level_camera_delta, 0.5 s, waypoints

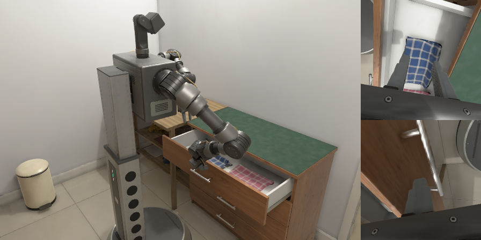R 107 955 1409, 15 89 43, -78 37 -50, 0. L 34 780 1725, 9 99 8, 77 -11 62, 37. Base. Camera 1670, -1 41 91, 100 2 0

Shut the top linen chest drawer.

R505501505501501499500 L500500500 B500500500
